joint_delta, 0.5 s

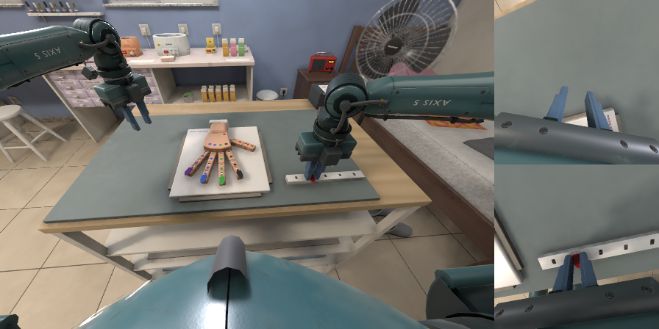R joints 111 51 -110 119 -80 81 64, 393 -199 39, 1 0 -100, 1 -100 0, 13. L joints 106 35 -104 63 -76 92 85, 583 274 98, 0 0 -100, 85 -53 0, 30. Torso joints 267. Base. Head -4 45. Camera 110 -6 376, 70 -5 -71, -8 -100 0

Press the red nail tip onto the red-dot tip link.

R525487530478541536463487 L500500500499500500499500 B500500500 E500500
